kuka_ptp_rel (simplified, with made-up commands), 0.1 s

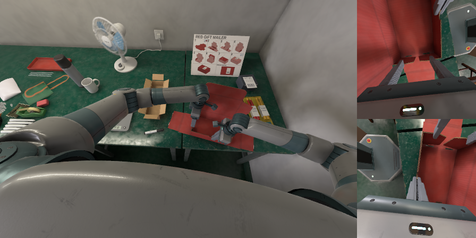R joints 39 45 -80 117 47 -70 -11, 422 -162 69, 5 21 -98, 99 -14 2, 3. L joints 51 11 -81 88 52 -89 -23, 525 -31 92, 1 0 -100, -99 14 -1, 90. Torso joints 875. Base. Camera 116 9 831, 47 8 -88, 16 -99 0

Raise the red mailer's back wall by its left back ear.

R: PTP_REL {A1 0.09, A2 0.46, A3 0.11, A4 0.07, A5 0.30, A6 0.18, A7 -0.37}
R: GRIP(24.7)
L: PTP_REL {A1 -0.22, A2 0.11, A3 -0.08, A4 0.51, A5 -0.43, A6 0.01, A7 0.59}
L: GRIP(89.8)
